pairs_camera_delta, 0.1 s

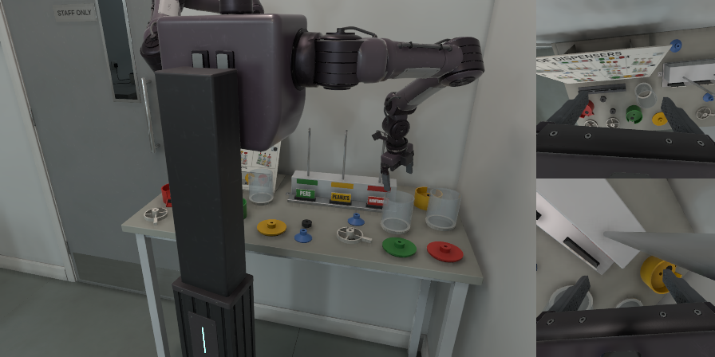R 450 0 1277, 24 79 56, 77 -51 38, 110. L -67 -349 1407, 2 92 39, 90 16 -41, 110. Base. Camera 1491, -2 -92 -39

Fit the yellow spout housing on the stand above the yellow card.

R: position x=+33 y=-4 z=+6 rotation rx=-7.9 ry=-13.9 rz=-13.0 | L: position x=+0 y=+0 z=-1 | base forward=+0 left=+0 turn_left=+0.0
